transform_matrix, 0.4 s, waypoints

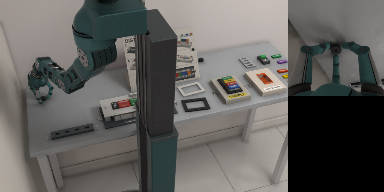R 327 -502 19, 0 0 -100, -70 71 0, 39, tips 0 -28 152, 24 14 153, -24 14 153. Base. Camera 197 968 1159, -21 -74 -64, -96 29 -2
matrix: -0.711 -0.703 0.000 0.327 -0.703 0.711 0.002 -0.502 -0.002 0.002 -1.000 0.019; gripper: 0.039; thumb: 0.000 -0.028 0.152; index: 0.024 0.014 0.153; middle: -0.024 0.014 0.153
base: 0.000 0.000 0.000

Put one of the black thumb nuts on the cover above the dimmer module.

matrix: -0.711 -0.703 0.001 0.327 -0.703 0.711 0.001 -0.502 -0.002 0.000 -1.000 0.017; gripper: 0.028; thumb: 0.000 -0.023 0.152; index: 0.019 0.011 0.153; middle: -0.020 0.011 0.153
